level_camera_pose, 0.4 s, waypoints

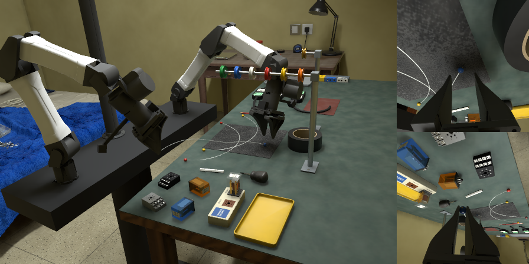R -155 429 865, 57 79 20, -37 3 93, 11. L 212 531 1131, -30 92 -27, 69 1 -72, 36. Camera 576, -3 40 91, 100 8 0
R461607466557579520463503593011 L553633533470592473569501428036

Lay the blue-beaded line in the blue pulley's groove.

R461607466557579520463503593009 L550638530471592473569501428036
